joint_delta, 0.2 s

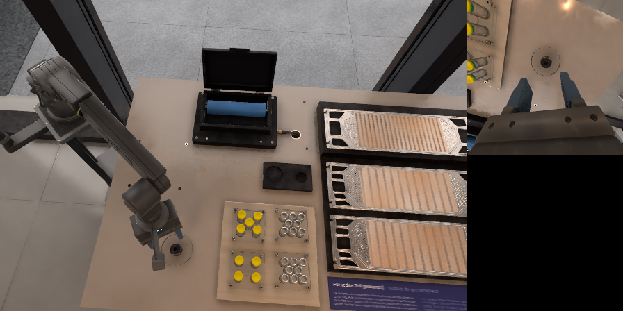R joints -6 43 61 -6 63 -157, 604 -5 1038, 24 -6 -97, -27 -96 0, 52. Camera 814 15 1787, -32 30 -90, 66 75 1

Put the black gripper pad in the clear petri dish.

done
